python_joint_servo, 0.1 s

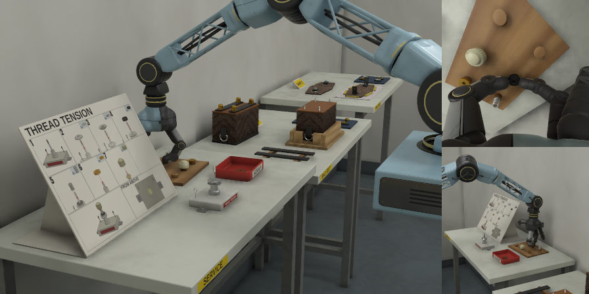R joints 23 63 26 65 -28 58 -38, 902 -150 25, -1 -2 -100, 72 69 -2, 18, tips 0 -24 158, 30 123 158, 0 17 160, -30 124 158. Torso joints 533. Camera -93 1389 578, 44 -86 -27, -89 -46 0
arm.servo_j([0.400, 1.098, 0.453, 1.135, -0.497, 1.016, -0.662])
arm.gripper.move(0.018)
arm.move_thumb(0.000, -0.024, 0.158)
arm.move_index(0.030, 0.123, 0.158)
arm.move_middle(0.000, 0.017, 0.160)
arm.move_ring(-0.030, 0.124, 0.158)
torso.move(0.533)

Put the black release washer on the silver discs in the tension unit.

arm.servo_j([0.400, 1.096, 0.454, 1.135, -0.496, 1.018, -0.663])
arm.gripper.move(0.003)
arm.move_thumb(0.000, -0.017, 0.154)
arm.move_index(0.030, 0.115, 0.165)
arm.move_middle(0.000, 0.008, 0.155)
arm.move_ring(-0.030, 0.115, 0.165)
